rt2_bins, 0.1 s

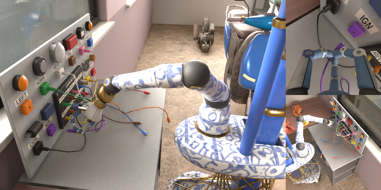R 633 220 91, 57 29 -77, 36 -93 -8, 0, tips 0 -7 133, 8 2 129, -3 6 134. Base. Camera 264 972 742, 11 -85 -51, -99 -13 1

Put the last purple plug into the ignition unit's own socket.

0 137 128 128 128 128 128 254 128 128 128 128 128 128 128 128 128 128 128 128
